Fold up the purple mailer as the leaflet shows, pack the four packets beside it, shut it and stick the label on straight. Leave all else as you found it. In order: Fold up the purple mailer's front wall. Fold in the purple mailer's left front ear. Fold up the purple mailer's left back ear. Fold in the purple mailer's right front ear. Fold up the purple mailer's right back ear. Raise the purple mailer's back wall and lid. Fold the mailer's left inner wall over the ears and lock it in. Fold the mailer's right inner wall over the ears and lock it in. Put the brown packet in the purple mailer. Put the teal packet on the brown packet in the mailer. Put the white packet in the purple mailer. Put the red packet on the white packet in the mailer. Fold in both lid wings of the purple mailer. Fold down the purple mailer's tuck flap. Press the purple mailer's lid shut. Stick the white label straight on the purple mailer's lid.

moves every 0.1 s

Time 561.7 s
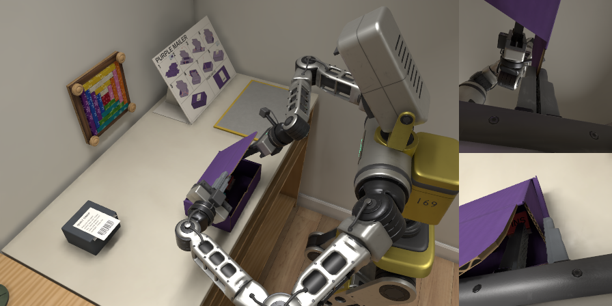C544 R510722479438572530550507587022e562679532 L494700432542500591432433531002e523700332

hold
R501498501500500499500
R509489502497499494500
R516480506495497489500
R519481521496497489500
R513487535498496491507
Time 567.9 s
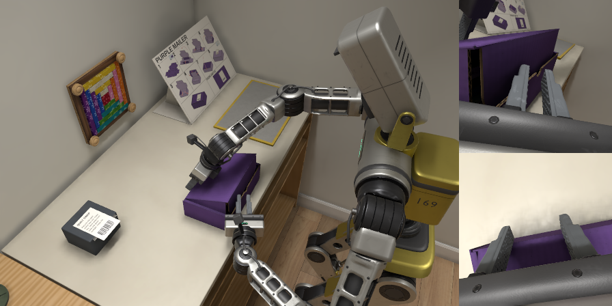C544 R466737460456588520541500591060e544684497 L506733440501499600600501499018e555731332

R506486497499500498500 L501499497499500497500
R513474495499500497460 L503498494498500495500
R524475491496500492485 L505497491497500495500
R533483488494500486485 L505496490498500495500
R536490487494500485500 L501495482500498493500
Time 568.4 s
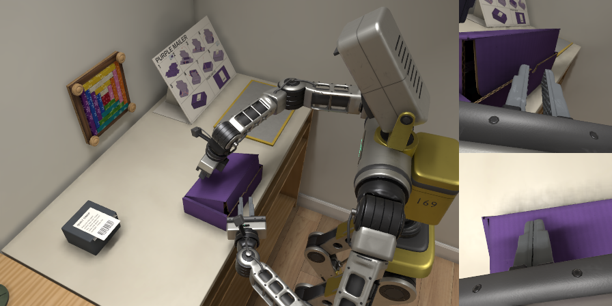C544 R476728456468593514541500591000e544679500 L508732436501503600600493499018e555727327

R532495488494500487500 L496493472501497491514
R522504492496501491500 L490490462504495487500
R511513496498501495500 L482489456506493484500
R505515498 L469492460507491482500
R503516498 L458495469508490480500e497496498
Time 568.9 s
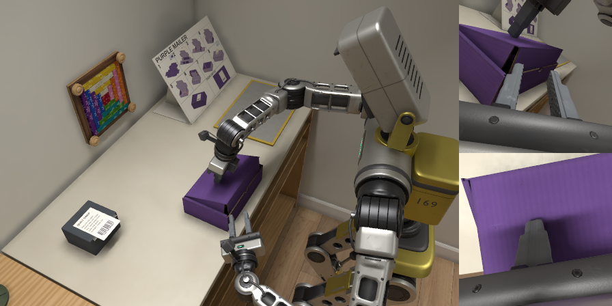C544 R486730452481598509542500591000e544681501 L500728416489497599594468509032e563721318

R502515499 L446498481509488478500
R501513499 L438501489509487477500
R500511500 L435503493510487476500
R500510500 L435504494510488476500
R500509500 L435505494509488476500
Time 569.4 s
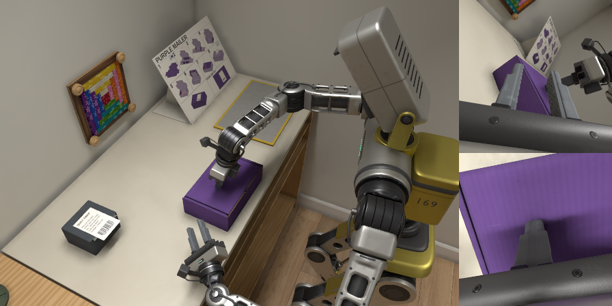C544 R487735452481598509542500591000e545684501 L467728409464489593568429518032e551724326

R500508502 L435505493509487475500
R500499510 L435506493509487475500
R500490521 L436507494509487475500
R499482527 L439507496509487476500
R501479530 L444508497509486476503
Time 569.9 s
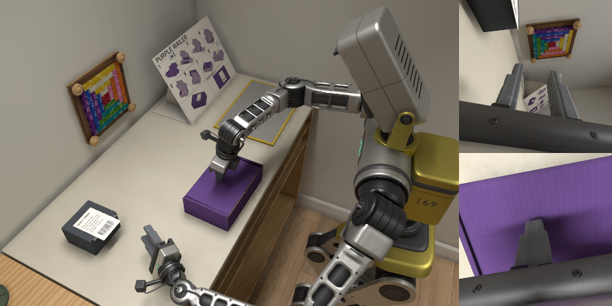C544 R487733457481598509542500591000e546682507 L436731406443495582529406515032e533721338

R501480536 L454512502509487475500
R501480544 L466514507508488477500
R502481550 L481510506505492486500
R502483550
R501489531 L500501501500499499500
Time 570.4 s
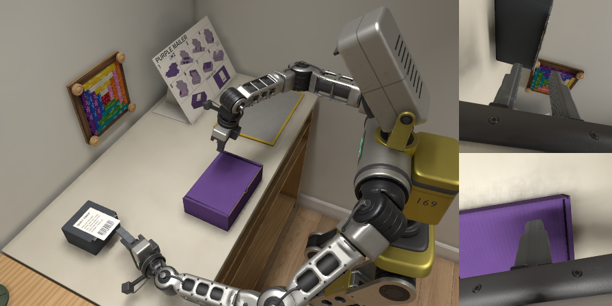C544 R488721483481598508542500591000e554677523 L418736407428508569493400503035e523717345

R500496510
hold
hold
L500500500
hold
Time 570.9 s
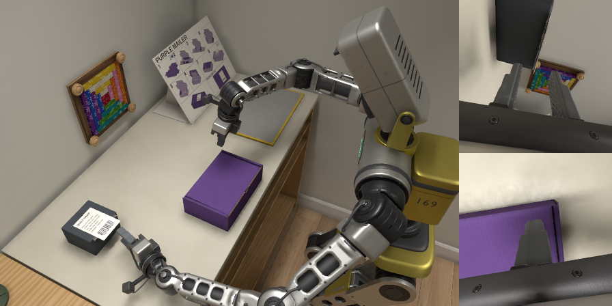C544 R488720485481598509542500591000e555677524 L418736407428508569492400504035e524717345

L497500502
L491500505
L487500507
L486500507
L487500506
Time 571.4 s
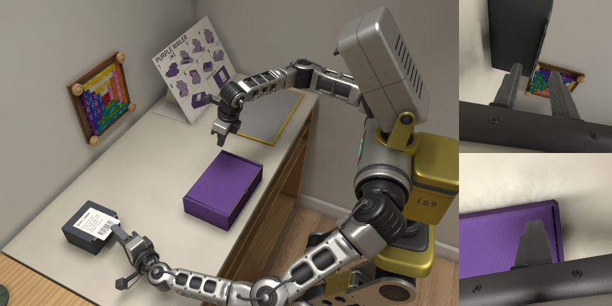C544 R488720485481598509542500591000e555677524 L412736410428508569493400504035e520716351

L487500506
L490500506
L495500503
hold
hold
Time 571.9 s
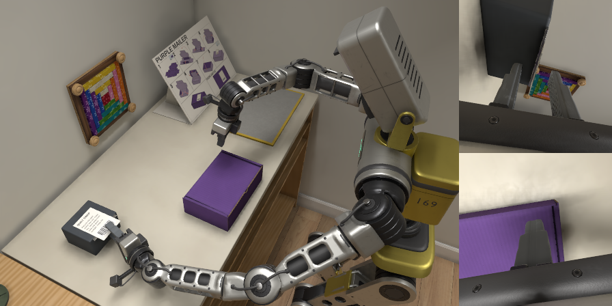C544 R488720485481598509542500591000e555677524 L409736412428508569493400504035e516714358

L500500500500500500465
hold
hold
hold
hold
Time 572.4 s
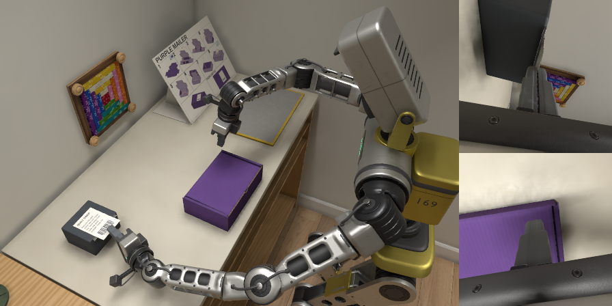C544 R488720485481598509542500591000e555677524 L409736412428508569493400504000e516714358

hold
L506497497
L512492494
L518484492
L520480494
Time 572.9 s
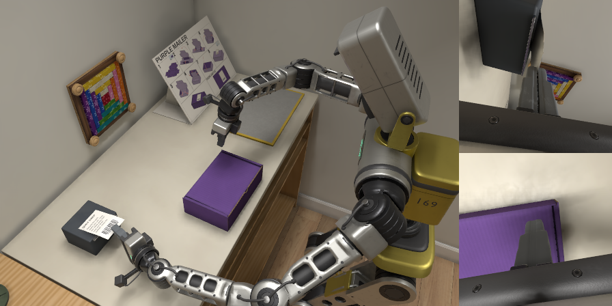C544 R488720485481598509542500591000e555677524 L414731409428508569493400504000e520714349

L528483504499500499500
L538485515499501499500
L546488524500501499500
L549491529500501499500
L551492531500502499500
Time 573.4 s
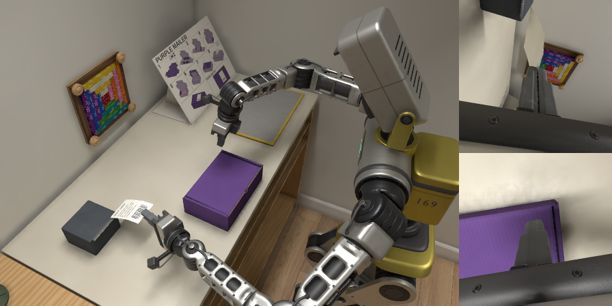C544 R488720485481598509542500591000e555677524 L437724419429510569490401505000e527710333

L551492531500502499500
L551494531499501499500
L551495531499501499500
L551496531
L551498531500501498500
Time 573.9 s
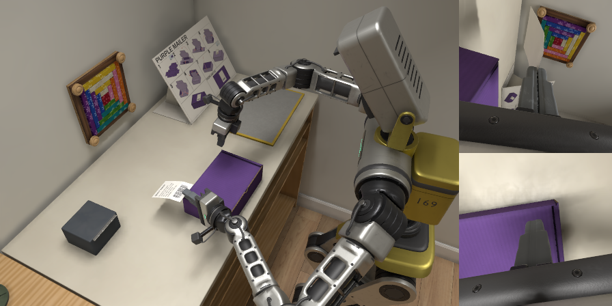C544 R488720485481598509542500591000e555677524 L465722436430513570488401506000e529709330

L550500530499501498500
L550501530499501499500
L551503530499501499500
L551504531499501499500
L550503531500501499500
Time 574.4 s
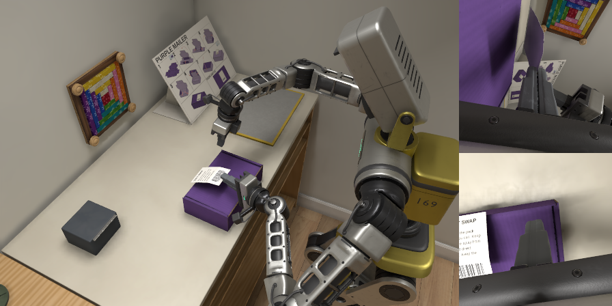C544 R488720485481598509542500591000e555677524 L493723453432516571486401508000e529719340

L547503528500501499500
L529502517500501499500
L510501506
hold
hold
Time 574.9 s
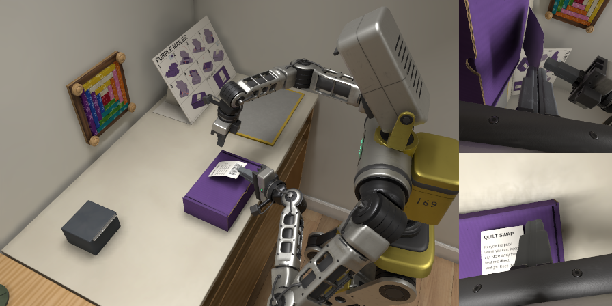C544 R488720485481598509542500591000e555677524 L503724459432516572485402508000e531727349

R495505486500501500500 L500505499
R489510472500503500500 L501511499
R487513466500504500500 L501513498
R488514470500504500500 L502512499
R492518481500503500500 L502511500
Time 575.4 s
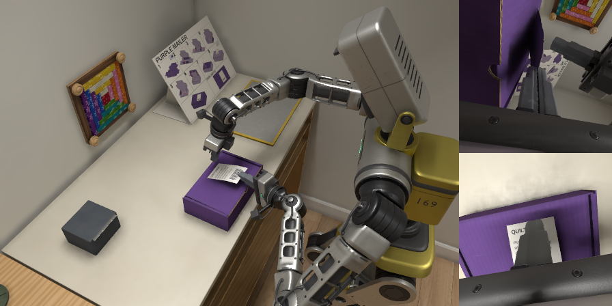C544 R483726473482598510546500589000e549678513 L504729458432516572485402508000e533729348

R496521491 L501509500
R499519498 L501506500
R500516499
R500513500
R500511500
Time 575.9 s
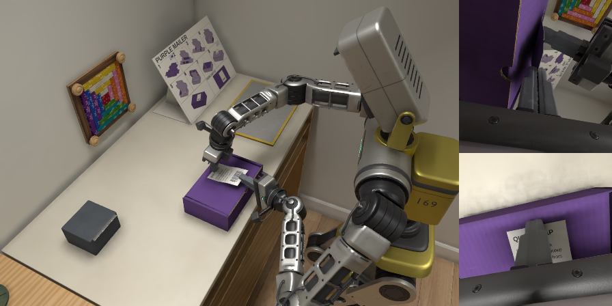C544 R482735470482598510547500588000e548683510 L504731458432516572485402508000e535730347

R500507500
hold
hold
L499500500
hold
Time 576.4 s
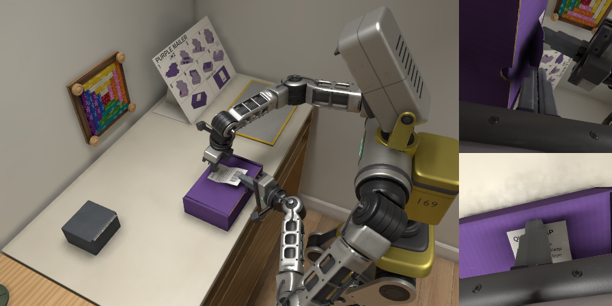C544 R482735470482598510547500588000e548683510 L504731458432516572485402508000e535730347

hold
hold
L500501500500500500514
hold
L499501500
hold
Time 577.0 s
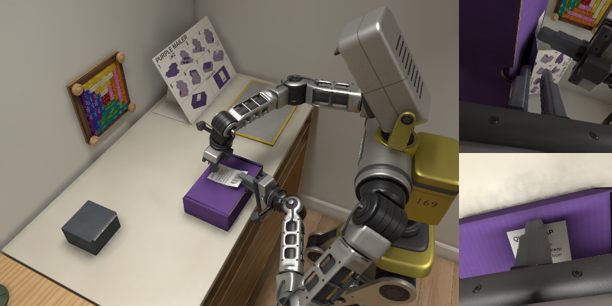C544 R482735470481598510548500588000e548683510 L504731458432516572485401508014e535730347

L504499497
L516496490
L524497485
L520505487
R503506500 L510513494
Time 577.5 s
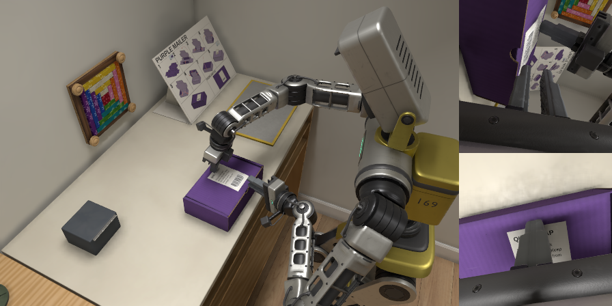C544 R482735470482598510547500588000e548683510 L512731453432516572485401508014e539730343

R511506495 L502517499
R520507491 L498515501
R524507488 L498510501
R524507487
R525507486
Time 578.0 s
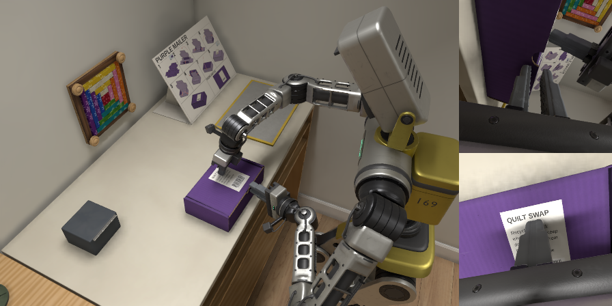C544 R490735466480598510548500588000e549684513 L513737453432516572485401508014e542731342

R525507487
R525507487
R526507487
R526507486
R522504489
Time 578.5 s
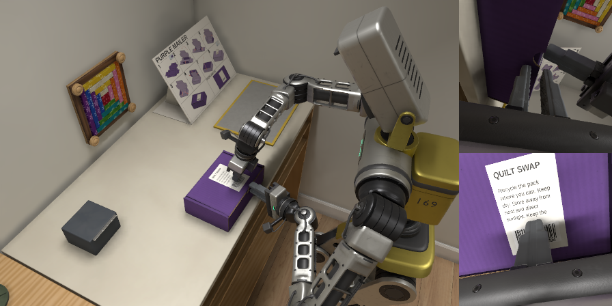C544 R501736460480597511548500588000e551685515 L513737453433517572484402508014e542731342

R514496492
R500490501499500498518
R478490512
R463495520500500499520
R458498522
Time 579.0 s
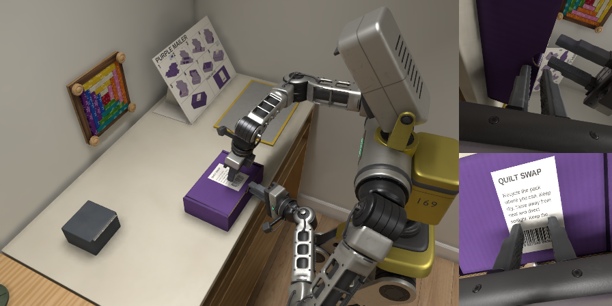C544 R496733463482598510548500588035e550683514 L512737453432516572485402508014e541732342

R461499521500500500512
R467502518
R475506514
R485512508
R498514501
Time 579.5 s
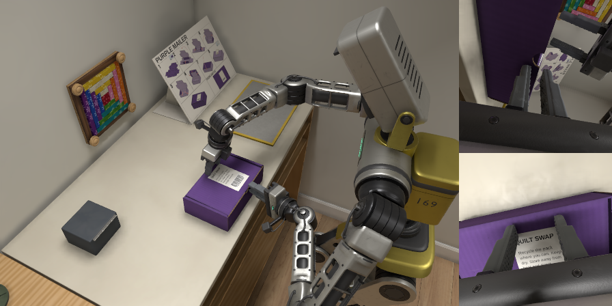C544 R480735471482598510548500588047e548683509 L512737453432516572485402508014e541732342

R512509494
R522510488
R527510485
R530510483
R530510483
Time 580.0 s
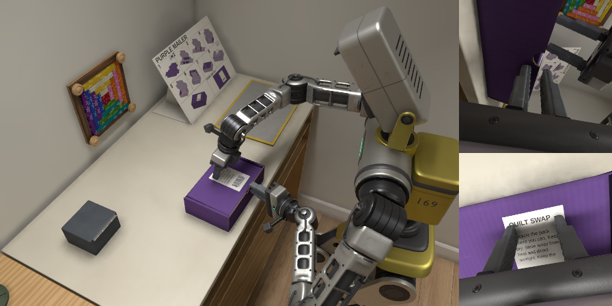C544 R489735467480597511548500588047e549684513 L513737453433517572484402508014e542731342

R530510483
R531510483
R531510483
R531511483
R527510485
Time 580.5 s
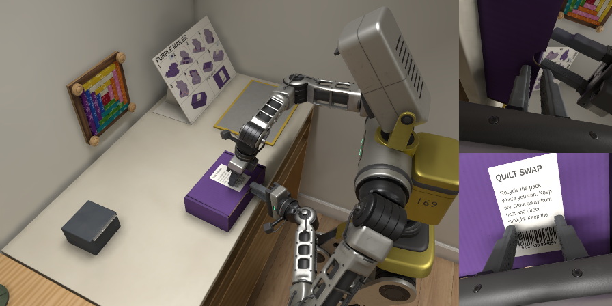C544 R501736460479597511548500588048e550685515 L513737453433517572484402508014e542732342

R518510490
hold
hold
hold
R504492500 L497496492500500500500
